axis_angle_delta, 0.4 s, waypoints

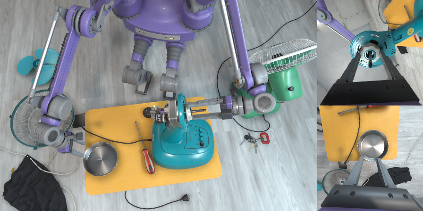R 634 -187 493, -6 25 -97, 97 23 0, 40. L 452 239 726, 21 -93 -29, 24 34 -91, 60. Camera 810 194 1548, -39 -9 -92, -22 97 0

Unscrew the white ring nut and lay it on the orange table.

left position: 0.2 0.0 0.1; rotation: -0.23 0.93 0.30 52.4; gripper: 5.0
